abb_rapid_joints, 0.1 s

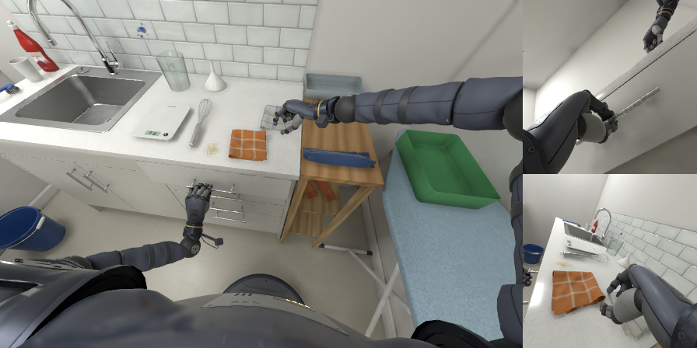R joints 104 22 -131 79 32 20 85, 624 22 1003, 3 48 -88, 53 73 42, 12, tips 15 28 124, 15 66 125, 7 43 74, -10 40 66, -21 39 59. L joints 5 43 -65 81 -106 -81 147, 462 269 802, 98 -1 -21, -21 1 -98, 0, tips 17 -42 123, 22 -51 125, 8 -48 124, -12 -52 121, -27 -58 109. Torso joints 719. Base. Head 9 54. Camera 122 12 1420, 58 9 -81, 15 -99 0
T_ROB_R: MoveAbsJ [103.9,22.3,-131.3,79.4,31.8,19.5,85.2], vmax, fine, tool0;
T_ROB_R: g_MoveTo 11.6;
T_ROB_R: Set_thumb [15.4,28.2,124.3];
T_ROB_R: Set_index [14.9,66.3,125.5];
T_ROB_R: Set_middle [6.6,43.2,73.6];
T_ROB_R: Set_ring [-9.7,39.9,66.0];
T_ROB_R: Set_little [-21.5,39.4,59.3];
T_ROB_L: MoveAbsJ [5.4,43.4,-65.4,80.7,-106.3,-81.3,146.8], vmax, fine, tool0;
T_ROB_L: g_MoveTo 0.0;
T_ROB_L: Set_thumb [16.7,-42.4,123.2];
T_ROB_L: Set_index [21.7,-51.3,124.6];
T_ROB_L: Set_middle [7.5,-47.7,124.0];
T_ROB_L: Set_ring [-12.1,-52.3,120.8];
T_ROB_L: Set_little [-26.6,-58.2,109.0];
Set_torso [718.7];
Set_base [0.0,0.0,0.0];
Set_head [8.5,54.4];

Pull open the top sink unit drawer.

T_ROB_R: MoveAbsJ [104.0,22.7,-131.2,80.0,31.8,19.2,84.9], vmax, fine, tool0;
T_ROB_R: g_MoveTo 11.5;
T_ROB_R: Set_thumb [15.3,27.7,124.2];
T_ROB_R: Set_index [14.7,66.0,125.4];
T_ROB_R: Set_middle [6.6,43.4,73.5];
T_ROB_R: Set_ring [-9.7,39.9,65.9];
T_ROB_R: Set_little [-21.3,39.4,59.4];
T_ROB_L: MoveAbsJ [2.8,44.5,-65.7,83.2,-107.0,-83.7,145.9], vmax, fine, tool0;
T_ROB_L: Set_thumb [21.4,-78.7,101.1];
T_ROB_L: Set_index [19.3,-31.3,113.4];
T_ROB_L: Set_middle [5.1,-39.1,118.4];
T_ROB_L: Set_ring [-11.6,-48.5,119.0];
T_ROB_L: Set_little [-27.0,-54.4,108.2];
